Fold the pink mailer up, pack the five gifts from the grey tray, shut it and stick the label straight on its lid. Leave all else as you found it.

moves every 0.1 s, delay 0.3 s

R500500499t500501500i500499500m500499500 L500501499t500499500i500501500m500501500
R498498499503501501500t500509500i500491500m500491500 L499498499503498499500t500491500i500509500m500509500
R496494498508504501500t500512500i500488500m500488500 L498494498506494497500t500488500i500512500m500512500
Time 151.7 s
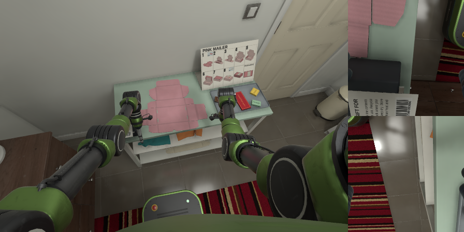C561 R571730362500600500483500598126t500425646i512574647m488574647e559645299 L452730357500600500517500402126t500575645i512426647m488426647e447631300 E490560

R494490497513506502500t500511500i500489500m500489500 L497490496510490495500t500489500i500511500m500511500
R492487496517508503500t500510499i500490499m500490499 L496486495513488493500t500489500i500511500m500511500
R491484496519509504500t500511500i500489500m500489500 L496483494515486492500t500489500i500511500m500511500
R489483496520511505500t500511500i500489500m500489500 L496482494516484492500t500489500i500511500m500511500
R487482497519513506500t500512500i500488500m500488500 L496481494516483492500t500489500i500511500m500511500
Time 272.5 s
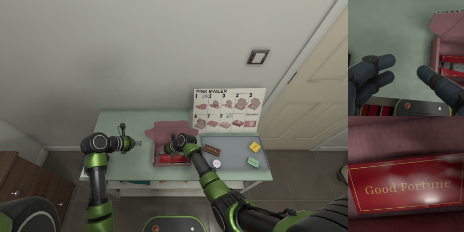C555 R499736344500600509600500502126t500413638i512586639m488586639e549654258 L450687339499590544600500502026t500522645i512479646m488479647e449657227 E500554

R563487496501486494500t500513502i500489502m500489502
R567492496502484494500t500512500i500487500m500488500
R567495497502483493500t500511500i500489500m500488500
R566498499502481494500t500510500i500489500m500489500
R559502504501479494500t500511500i500489500m500488500
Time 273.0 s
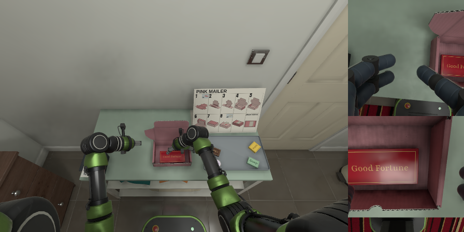C555 R515719343503599511599496514123t500429646i512569647m488569647e553656252 L450687339499590544600500502026t500522645i512479646m488479647e449657227 E500554

R552507508500478495500t500511500i500489500m500488500
R544511512499477496500t500510500i500489500m500488500
R540513514499476497500t500510500i500489500m500490500
R537513514499476498500t500509500i500495500m500495500
R536513514500476498500t500504500i500496500m500496500
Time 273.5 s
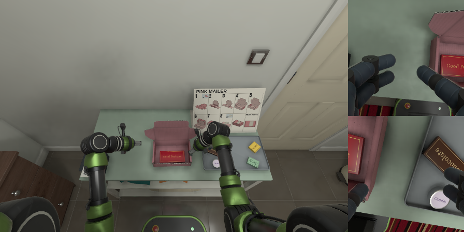C555 R540718344507599515591488540088t500446646i512552647m488551647e557656252 L450687339499590544600500502026t500522645i512479646m488479647e449657228 E500554

R536513513500476497500t500499500i500499500m500499500
R535512512500477497500t500504500i500495500m500495500
R525509508500484498500t500502500i500499500m500499500
Rt500507499i500495500m500495500
R504502500500497499500t500500499i500501500m500501500
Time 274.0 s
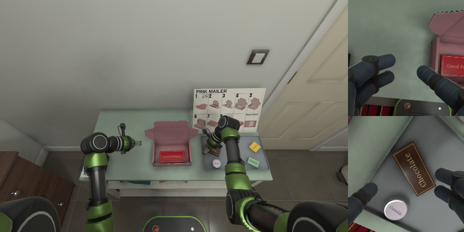C555 R556723350505599516571485568069t500456646i512542647m488542647e559653263 L450687339499590544600500502026t500522645i512479646m488479647e449657227 E500554

Ri500501500
hold
Rt500499500
hold
R500502499499500501500
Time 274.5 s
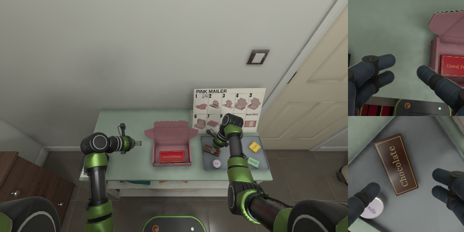C555 R562726353504598517560484578064t500459645i512540647m488540647e561652268 L450687339499590544600500502026t500522645i512479646m488479647e449657227 E500554

R500510499496496503500
R500519499492491505500
R499526498490488506500
R499527499490488507500
R500524500494492505500
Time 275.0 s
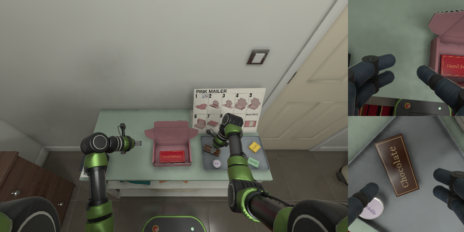C555 R562727353502599515559487580066t500458645i512541647m488541647e561651269 L450687339499590544600500502026t500522645i512479646m488479647e449657227 E500554

R500519501
R500511499
hold
R500495502503500499500
Rt500509500i500491500m500487501
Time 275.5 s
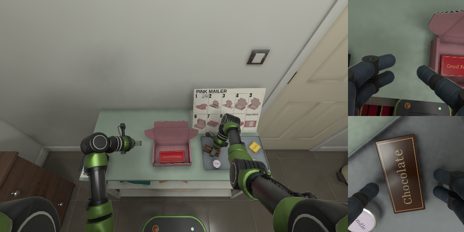C555 R562739353493600503549501587066t500458645i512541647m488541647e564644284 L450687339499590544600500502026t500522645i512479646m488479647e449657227 E500554

R501497501501500500500t500497500i500490502m500487503 L502501501 B500500500
Ri500472507m500471507
Ri500464508m500463507 L506501506
Ri500454509m500453508
R509497541i500447509m500446507
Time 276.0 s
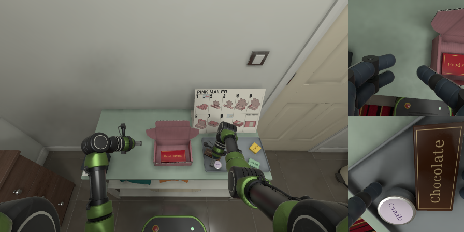C555 R562742340498599490546510588096t500460645i512573638m488574639e565647283 L451687341500590544600500502026t500522645i512479646m488479647e451657231 E500554

R504503502500500501500i500442508m500441506
Ri500436506m500436504
Ri500430505m500431502
R506506530509505507500i500420506m500430502
R507505543512505510500t500491501i500415504m500429500
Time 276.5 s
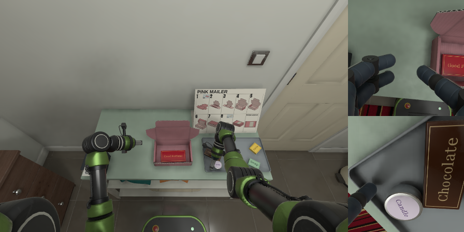C555 R562740335503599483543514589106t500457645i512584636m488577639e564647282 L451687341499590544600500502026t500522645i512479646m488479647e451657231 E500554

Rt500490502i500413502m500430499 L505499503
Rt500491501i500413501m500433497
R505507504499500501500t500493501
R504507502499501500500
Rt500502500i500416501
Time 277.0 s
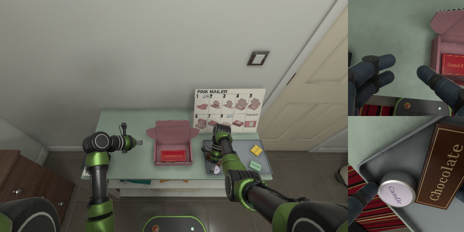C555 R562740332508597478542517589103t500454646i512588636m488561642e563648282 L452687342500590544600500502026t500522645i512479646m488479647e452657233 E500554

Rt500505500i500417506m500455495
Rt500505500i500408506
Rt500504500i500408506m500452499
Rm500452500
Rm500453501
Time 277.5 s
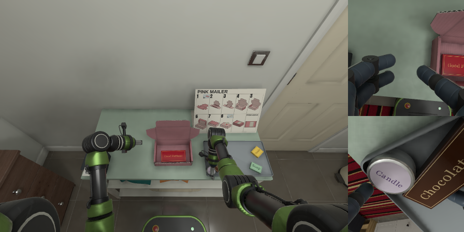C555 R563741326521595476540514591107t500452646i512598631m488554640e561650277 L452687342500590544600500502026t500522645i512479646m488479647e452657232 E500554

Rm500454503
Rm500455503
Rm500456504
Rm500457505
Rm500458506
Rm500459507
hold
Rm500461508
hold
Rm500463509
Rm500464510
hold
R506500523m500465511
Rm500466511
Rm500467512
Rm500468512
Rm500469512
Rm500470512
